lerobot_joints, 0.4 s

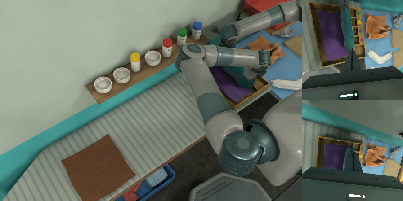R joints 92 33 -114 102 66 -83 67, 653 -255 128, 25 -34 -91, 10 -92 38, 2. L joints 85 -11 -106 99 -121 64 -51, 462 -276 128, 25 -34 -91, 10 -92 38, 2. Torso joints 758. Base. Camera -119 661 1312, 49 -29 -82, -50 -87 2
{"right_j1.pos": 92.4, "right_j2.pos": 32.6, "right_j3.pos": -113.8, "right_j4.pos": 102.4, "right_j5.pos": 66.1, "right_j6.pos": -82.8, "right_j7.pos": 66.8, "right_grip.pos": 1, "left_j1.pos": 85.2, "left_j2.pos": -10.7, "left_j3.pos": -105.8, "left_j4.pos": 99.4, "left_j5.pos": -121.2, "left_j6.pos": 64.1, "left_j7.pos": -51.2, "left_grip.pos": 1, "t1.pos": 757.8, "forward.pos": 0.0, "left.pos": 0.0, "turn_left.pos": 0.0}

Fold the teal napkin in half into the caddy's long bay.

{"right_j1.pos": 90.1, "right_j2.pos": 28.8, "right_j3.pos": -114.0, "right_j4.pos": 100.6, "right_j5.pos": 65.0, "right_j6.pos": -83.7, "right_j7.pos": 69.3, "right_grip.pos": 1, "left_j1.pos": 83.3, "left_j2.pos": -7.3, "left_j3.pos": -107.7, "left_j4.pos": 103.1, "left_j5.pos": -125.2, "left_j6.pos": 62.7, "left_j7.pos": -49.7, "left_grip.pos": 1, "t1.pos": 757.8, "forward.pos": 0.0, "left.pos": 0.0, "turn_left.pos": 0.0}
